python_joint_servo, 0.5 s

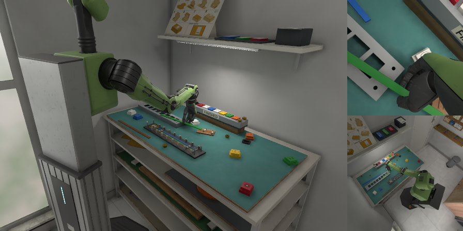R joints 50 0 47 -95 9, 610 -148 874, -57 9 -82, 81 -12 -57, 16, tips 15 31 124, 24 62 125, 6 62 125, -10 40 65. Torso joints 742. Base. Camera -547 -747 1483, 79 47 -40, 51 -86 1
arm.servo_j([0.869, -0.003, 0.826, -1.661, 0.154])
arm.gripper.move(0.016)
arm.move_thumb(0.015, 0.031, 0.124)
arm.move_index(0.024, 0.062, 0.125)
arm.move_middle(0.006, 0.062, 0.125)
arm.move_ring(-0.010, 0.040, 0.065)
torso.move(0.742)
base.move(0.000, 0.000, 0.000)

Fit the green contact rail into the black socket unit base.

arm.gripper.move(0.003)
arm.move_thumb(0.015, 0.038, 0.122)
arm.move_index(0.023, 0.057, 0.124)
arm.move_middle(0.006, 0.056, 0.124)
arm.move_ring(-0.010, 0.040, 0.060)
